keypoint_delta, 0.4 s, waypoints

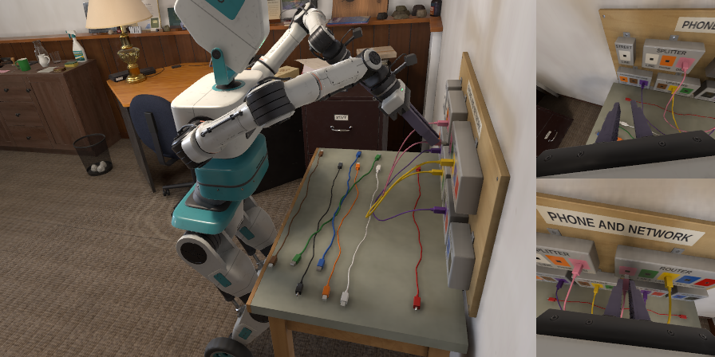R 372 488 928, 63 75 -21, -31 0 -95, 14. L 298 465 1216, 67 74 6, 9 0 -100, 25. Base. Camera 769, -6 52 85, 99 11 0

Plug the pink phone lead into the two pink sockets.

R499501499497499488506499515 L495502509500500506496500506 B500500500
